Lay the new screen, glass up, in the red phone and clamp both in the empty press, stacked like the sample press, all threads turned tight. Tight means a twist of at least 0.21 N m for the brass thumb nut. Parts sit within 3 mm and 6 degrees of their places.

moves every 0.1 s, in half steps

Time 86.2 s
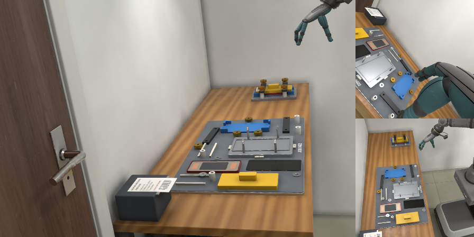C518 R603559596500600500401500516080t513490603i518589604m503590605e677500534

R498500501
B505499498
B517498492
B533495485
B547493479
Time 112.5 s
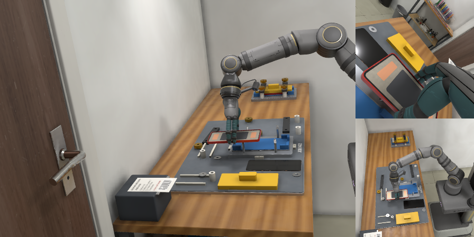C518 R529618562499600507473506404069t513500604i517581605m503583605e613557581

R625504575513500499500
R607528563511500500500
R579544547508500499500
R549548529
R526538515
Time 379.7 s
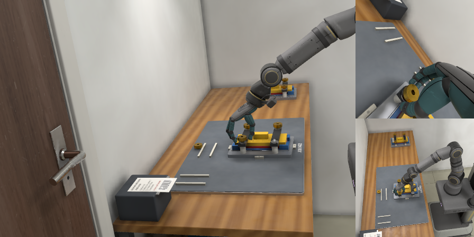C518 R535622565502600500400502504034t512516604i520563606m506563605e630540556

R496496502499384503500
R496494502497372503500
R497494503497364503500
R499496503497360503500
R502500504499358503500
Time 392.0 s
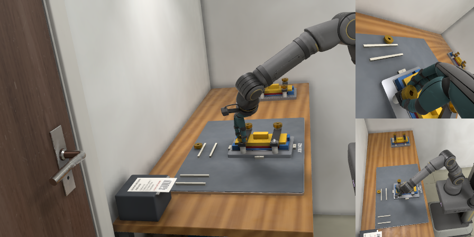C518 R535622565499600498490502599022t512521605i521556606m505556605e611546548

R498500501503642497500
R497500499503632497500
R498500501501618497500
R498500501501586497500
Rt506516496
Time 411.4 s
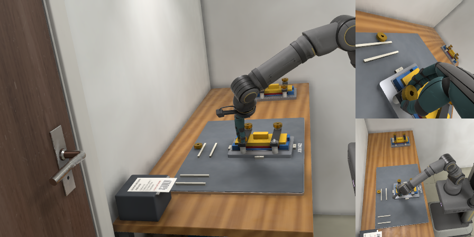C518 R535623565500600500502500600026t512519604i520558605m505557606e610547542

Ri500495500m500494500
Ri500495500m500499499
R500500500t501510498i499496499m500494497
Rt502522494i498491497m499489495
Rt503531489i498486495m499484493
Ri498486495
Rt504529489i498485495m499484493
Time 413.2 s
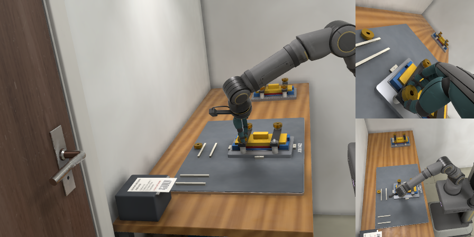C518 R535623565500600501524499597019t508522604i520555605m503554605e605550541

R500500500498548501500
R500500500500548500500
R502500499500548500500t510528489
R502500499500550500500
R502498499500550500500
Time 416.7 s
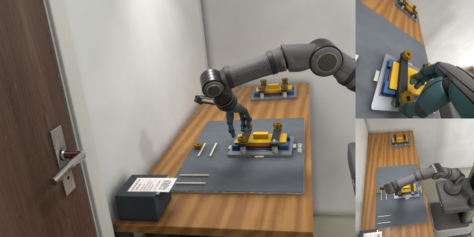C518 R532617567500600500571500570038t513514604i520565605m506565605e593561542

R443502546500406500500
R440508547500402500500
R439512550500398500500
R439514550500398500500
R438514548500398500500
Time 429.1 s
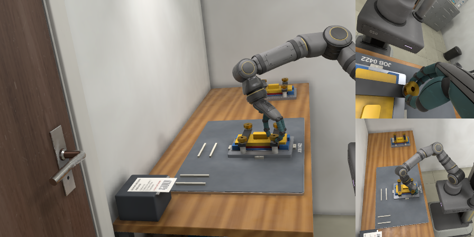C518 R557621559492599515558516420023t511531603i521566605m506567605e617562590

R504502505500592500500t503512496i499495500m499494499
R506502504500606500500
R506502504500616500500
R506502504500622500500e583450469
R507502501500624500500
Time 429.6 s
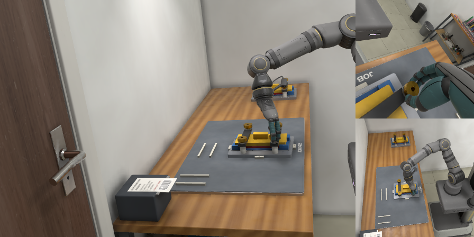C518 R558621560502599517501517401023t511531603i520567605m505567605e630554588

R507502501500624500500t504512495
R506502499500622500500
R506502499500622500500
R506502498500622500500
R507502495500622500500
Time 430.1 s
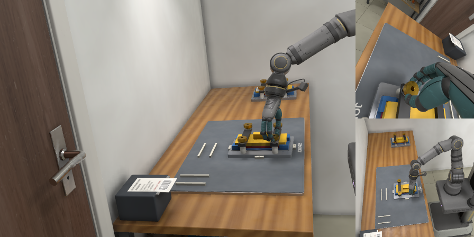C518 R560621559514599509423517438023t513531603i520567605m505567605e644543573

R505504496500622500500
R505504496500620500500
R504504494500620500500e527488445
R501504493500620500500e515494463
R501502493500622500500e502496475
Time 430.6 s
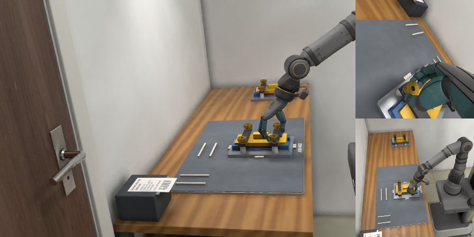C518 R561621558517599498402517504023t513531603i520568605m505567605e651539559

R499502494500622500500t501511496i498493499e486496482
R497502493500622500500e469494483
R496502495500622500500e454494483
R496502495502624499500e441494475
R494502496502624499500
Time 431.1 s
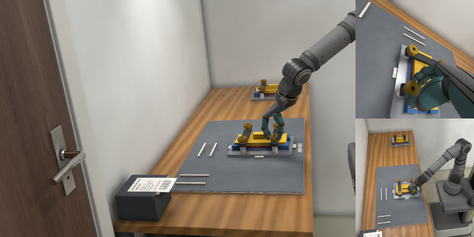C518 R560621556509598485441517579023t513531603i519568605m505567605e646538556

R494502496502624499500
R495502498502622499500
R493500499502622499500e426510399
R494500501502620499500
R494498501502612499500
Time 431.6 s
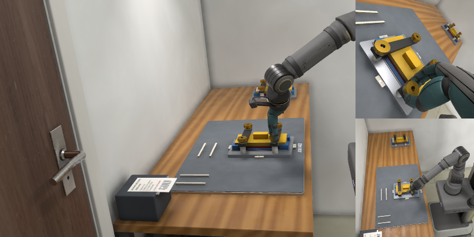C518 R559622555497599484509516598023t513531603i519567605m505565605e632539541

R494498501501598502500
R494500501500580500500t500512496i500495500m501496500
R496500502498562501500e460522463
hold
R498500501498520501500
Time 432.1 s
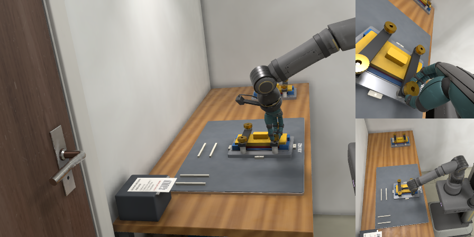C518 R558621556489599488557516581023t512530603i520566605m506566605e623544528

hold
Rt503513495
hold
R500500500
Rt502510497i499496500m500496499
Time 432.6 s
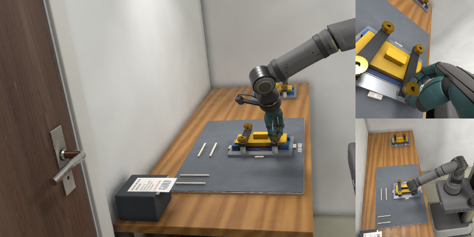C518 R558621556489599489560516579023t512531603i520567605m506566605e622544528

Rt500503499i500499500m500499500
R500500500499500498500t500499500i500501500m500501500
R501500502501500497500t500499500
R501500502502500495500t500498500i500502500m500502500
R502498504504500494500t500498500i500503500m500503500
R500498504506500493500t500493500i500505500m500505500
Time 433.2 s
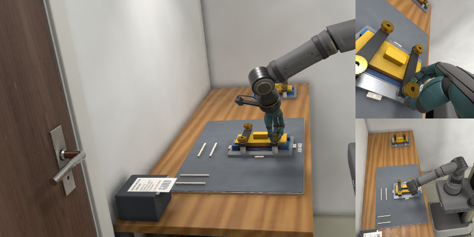C518 R558622556491599490560514579028t511527603i520569605m506568605e621545527

R500498504508500492500t501485501i500503500m500502500
R500498504509500492500i500499500m499500500
R502500506511500491500i500497500m499497500
R502500506511500489500i500496500m499496500
R502500506511500489500i500496500m500497500
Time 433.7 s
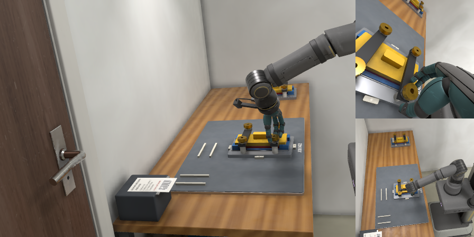C518 R558622557496600496561505579043t512513604i520569605m505569605e619547524

R502500506509500492500
Ri500499500
R502500504
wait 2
Rt500502500i500497500m500497500
R501500502499496498500t500503500i500499500m500498500
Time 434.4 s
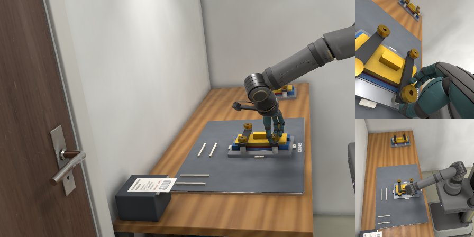C518 R559622557500600500561500579041t512513604i520566605m505567605e617548522

R501500502499482498500t501508499i500496500m500496499
R501500502500462500500t500501500i500499500m500499500e528480521
R501498502500428500500t500506499i500496499m500496499
R499498503500396500500t500498500i500499500m500499500
R499498503500372500500
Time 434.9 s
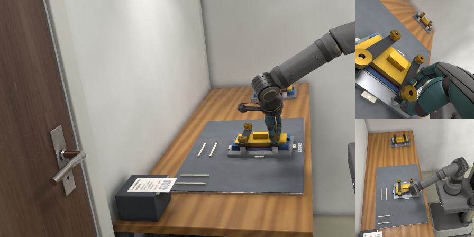C518 R559621558500600501535499594031t513518604i520562605m505562605e624544527

R500500500499362498500
R499504498497358499500e589476693
R499506498497358499500
R497502499498358501500
R497496499499358503500e589550677
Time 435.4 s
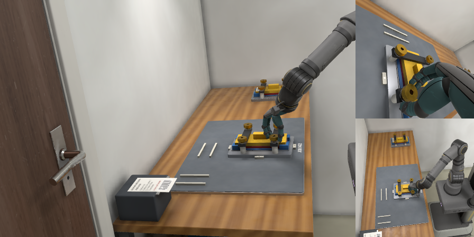C518 R559622558502600500446501584034t513516604i520563605m505563605e641539560

R497496499499358503500
R498498501499358503500
R499498503499358503500
R499498503501358502500
R498500501501356502500
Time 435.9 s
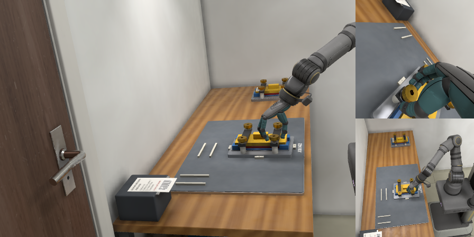C518 R559622557501600500401501514034t513516604i520563605m505563605e654557591

R498500501501356502500
R498502501498356501500
R500502500498356501500e413646567
R500504500498354501500
R499502498500354500500e380592519
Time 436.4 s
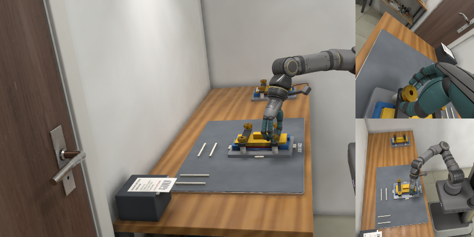C518 R559621558501600500437501422034t513516604i520563605m505563605e644586610

R499502498500354500500
R499500498500356500500
R500500500498356501500e369526469
R500500500499358498500e382492457
R500500500499370498500e401460451
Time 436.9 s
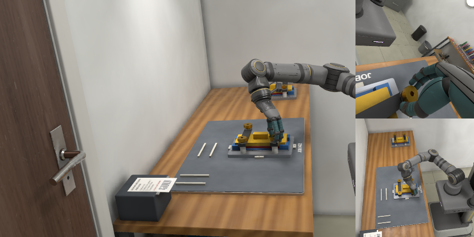C518 R559622557500600500528500404034t513516604i520563605m505563605e620595607

R498498501500390500500e427436451
R498496501500426500500
hold
hold
hold
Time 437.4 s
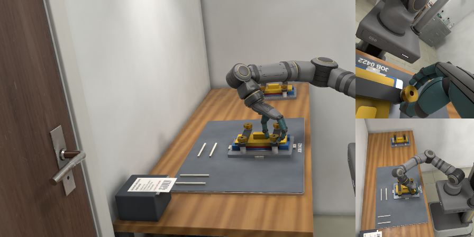C518 R559622557501600500570500429034t513516604i520563605m505563605e610587600

hold
hold
Rt500504500i500495500m500496500e502492499
hold
Ri500495500m500496500e507478497
Rt500503500i500495500m500496500
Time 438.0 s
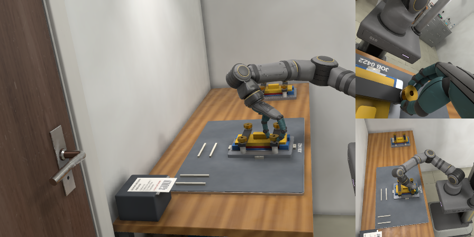C518 R559622557501600500571500429028t513519604i520559605m505559605e610586600

Rt500503500i500495500m500496500e507476495
R500500500500504500500i500497500m500501500e507476495
R500500500500514500500m500499499e516470497
R500500500500532500500t500508498i499496498m500497498
R500500500500566500500t501513497i499494498m500494498
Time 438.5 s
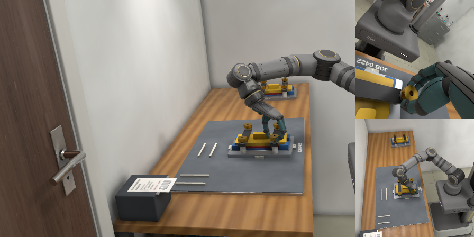C518 R559622557501600500567500425024t513520604i520556606m505557604e612581600

R500500500500600500500t501510497i499495498m500496499
R500500500501626502500t502511498i499494499m500495500
R500498500501638502500
R501498502498642501500t502512498m500495499e633444502
R501500502498644501500t502513497i499493498
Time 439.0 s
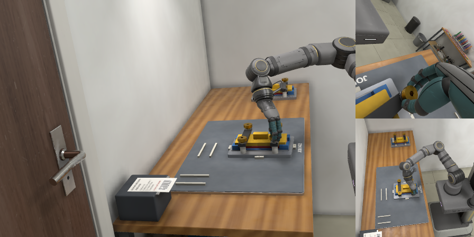C518 R559622557500600501496501400022t512521604i520555605m506556605e632573603

R499500503498644501500
R500500500498644501500t503512497m499494498
R500498500501644502500
R501498502501642502500e571378346
R501498502501638502500
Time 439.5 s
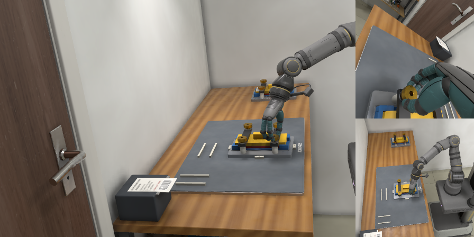C518 R559621557500600501416501446022t512521604i521556605m505557605e653553587

R501502502498632501500e522408317
R500504500498620501500
R499506498497606499500
R499504498499596498500
R500504500500600500500
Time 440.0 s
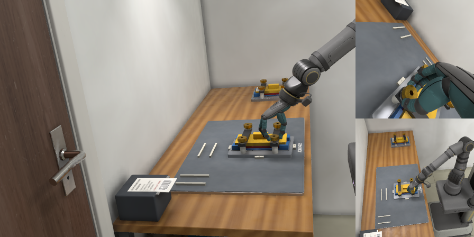C518 R559622557501600500401501516021t513522604i521556605m505556605e655540558

R500502500503614501500
R498502501503630501500e425490478
R498500501503640501500
R499500503503644501500
R501500502504644500500e397504381
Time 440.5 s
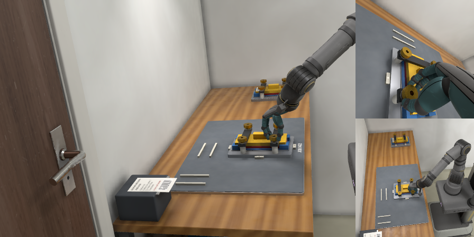C518 R559622557501600498441502581021t513522604i521556605m505556605e642538552

R500500500504644500500
R500498500504644500500e400536351
R499496498504636500500
R499498498502622499500
R499500498500592500500
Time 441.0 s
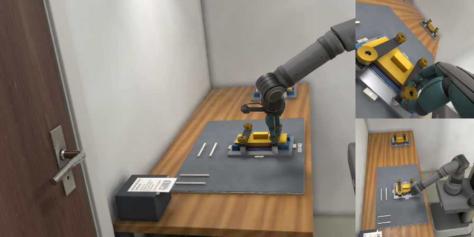C518 R559622558500600501539499592021t513520604i521555605m505555605e623544527

R499500498500558500500
hold
hold
hold
hold
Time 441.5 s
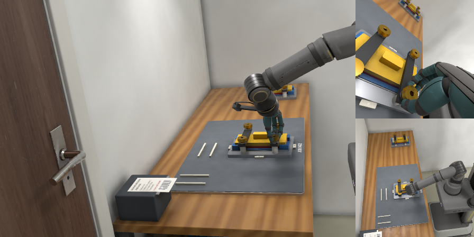C518 R559622558500600501561499579021t513521604i521555605m505555605e617548523

Rt502510498i498495499m501497499
R499498498499496498500t501503500i499498500m500499500
R499498498499482498500t500499500i500501500m500501500e514488512
R500500500499462498500t500499500
R500498500498426501500t500498500i500502500m500502500
R500498500498394501500t500498500i500502500m500503500e581452572
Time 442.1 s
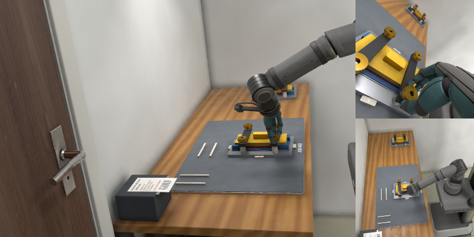C518 R559622558500600501548499588025t513519604i521557605m505557605e620545525

R500498500498372501500t500495500i500506500m500506500
R500500500499362498500t500496500
R499502498499358498500t500498500e592478674
R499502498499358498500i499502500
R499502498500358500500t500501500m501501500e588524680
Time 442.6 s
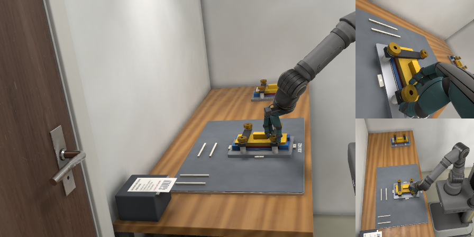C518 R559622558501600500462501593035t513515604i521562605m505563605e638538552

R497498499499358503500
R497498499499358503500e584562656
R498498501499358503500
R500498500501358502500
R501498502501358502500
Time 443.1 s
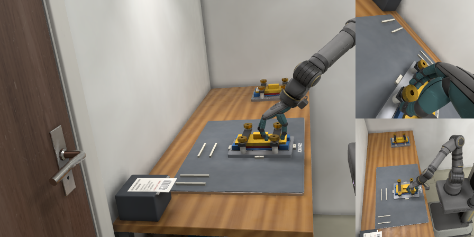C518 R559622557501600500405501533035t513516604i520563605m506563605e653550583

R499500503500358500500
R498500501498356501500
R498504501498356501500
R499504498498354501500e415654575
R500504500500354500500
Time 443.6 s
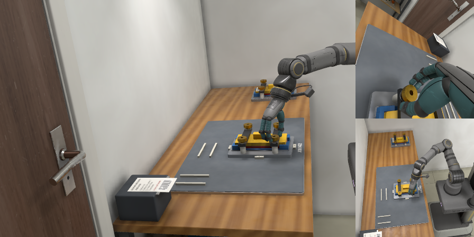C518 R559622558501600500418501443035t513516604i520563605m506563605e648580608

R499502498500354500500
R500500500500356500500e372566500
R499500498498356501500
R500500500498356501500
R498500501499358498500
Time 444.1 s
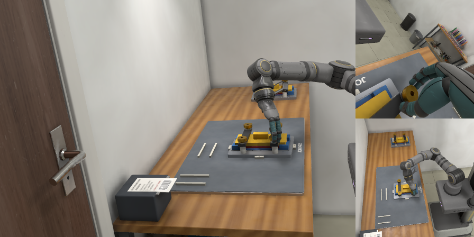C518 R559622557500600500509500400035t513516604i520563605m506563605e625594608

R498500501500372500500e397472453
R498498501500390500500e423448452
R500498500500426500500
hold
hold
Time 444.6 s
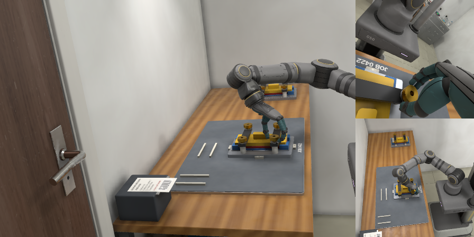C518 R559622557501600500569499428035t513516604i520563605m506563605e610589601

hold
hold
hold
Rt500505500i500495500m500495500e501486497
hold
R501498502t500505500i500495500
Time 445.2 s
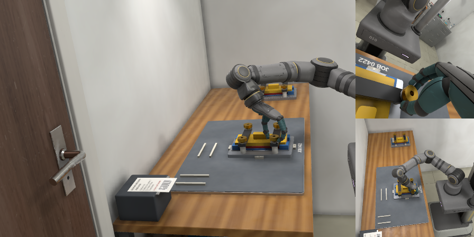C518 R559622557501600500571500429028t513519604i520560605m506560605e610587600

Rt500504500i500495500m500495500
R498498501t500499500i500495500m500495500
R498498501500504500500i500499500m500495500
R498498501500514500500t500505499i500498499m500499499
R499498503500532500500t501511498i499495498m499497498
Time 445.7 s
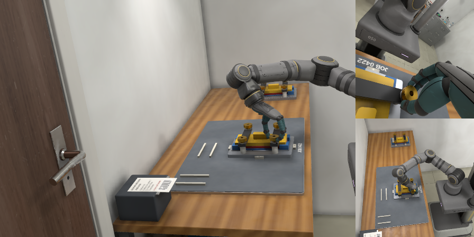C518 R559622557501600500568500427024t513520604i520557605m506557605e610586600

R499498503501566502500t501515496i499493498m499495497
R501498502501600502500i499493498m499494498
R500498500500626500500t502513497i499492498m500493498
R500498500500638500500e627466528
R500498500500644500500
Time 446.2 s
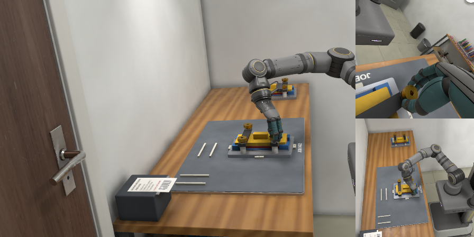C518 R559622557500600501506501400022t512521604i520556605m505556605e626582606

R500498500498644501500m500494498
R501498502498644501500
R501498502498644501500
R501498502499644503500
R498496501499644503500
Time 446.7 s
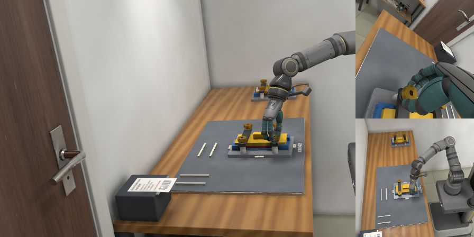C518 R559622558501600501422501438022t512522604i520557605m506557605e650565599

R498496501499644503500
R500498500499644503500
R500502500500640500500
R501510497499634498500
R501510497497634499500
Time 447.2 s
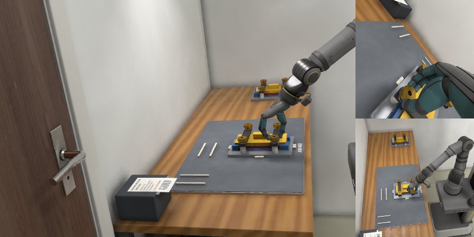C518 R559621558501600501401500517022t512521604i520556605m505556605e655541562

R499508498498638501500e433482455
R500506500501642502500e414488461
R498504501503646503500
R500504500503646501500
R500502500504646500500t505513497e398508367
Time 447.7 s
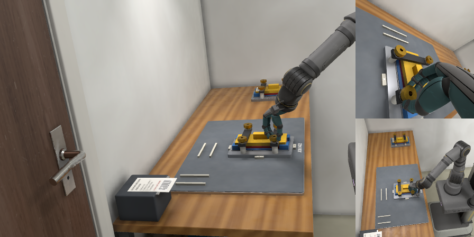C518 R559622558501600499463501593022t511521604i520555605m505555604e640538551

R500502500503644501500
R499500498503644501500
R497498499503632501500t504514496m500497499e405552380
R497500499500616500500
R497502499500582500500
